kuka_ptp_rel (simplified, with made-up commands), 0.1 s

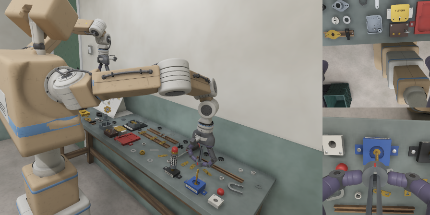R joints 116 54 -136 75 -71 21 18, 400 -516 120, -2 0 -100, 0 100 0, 26, tips 0 -23 130, 0 19 130. L joints 136 17 -115 88 -84 43 -117, 400 204 327, 0 0 -100, 0 -100 0, 126, tips 0 75 146, 0 -74 147. Torso joints 552. Base. Camera -206 -851 569, 69 65 -32, 70 -71 7

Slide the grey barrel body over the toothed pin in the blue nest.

R: PTP_REL {A1 -1.85, A2 -0.19, A3 1.25, A4 -0.84, A5 0.16, A6 -0.54, A7 -0.37}
R: GRIP(10.6)
L: PTP_REL {A1 -0.04, A2 0.08, A3 0.07, A4 0.16, A5 0.04, A6 -0.09, A7 0.13}
